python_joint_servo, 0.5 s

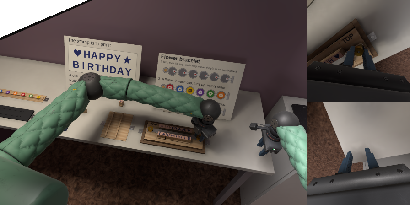R joints 99 90 -98 109 90 -91 -75, 599 -664 876, 0 0 -100, 100 7 0, 36. L joints 88 -10 -90 84 -93 90 -130, 612 -393 844, 0 0 -100, -69 -73 0, 23. Torso joints 536. Camera 58 -281 1724, 62 13 -78, 24 -97 3
right.servo_j([1.722, 1.571, -1.707, 1.902, 1.569, -1.581, -1.311])
right.gripper.move(0.036)
left.servo_j([1.528, -0.170, -1.576, 1.460, -1.622, 1.562, -2.267])
left.gripper.move(0.023)
torso.move(0.536)

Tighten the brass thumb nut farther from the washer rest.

left.servo_j([1.527, -0.170, -1.575, 1.459, -1.622, 1.565, -2.172])
left.gripper.move(0.037)
